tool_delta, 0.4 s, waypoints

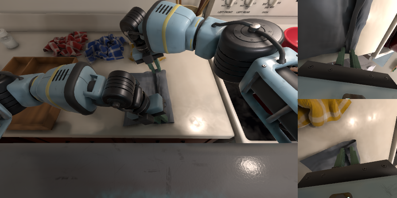R 32 407 417, 37 93 0, 93 -37 0, 16. L 45 421 185, 55 83 0, 83 -55 0, 16. Base. Head 0 57. Camera 1360, 0 84 54, 100 0 0

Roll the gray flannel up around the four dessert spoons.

R500485493501500500500 L500489487507500500500 B500500500
